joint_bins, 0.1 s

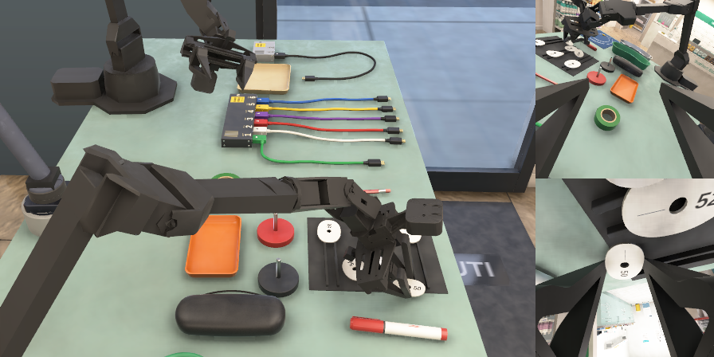R joints 36 42 74 -38 44 78, 595 -186 17, 59 -10 -80, 29 95 9, 34. L joints 23 -5 143 108 61 63, 309 180 176, 16 -97 -18, -90 -22 37, 66. Camera 369 -737 647, 2 79 -61, 100 -3 -1

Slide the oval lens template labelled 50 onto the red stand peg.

128 125 129 129 128 127 121 128 128 128 128 128 128 255
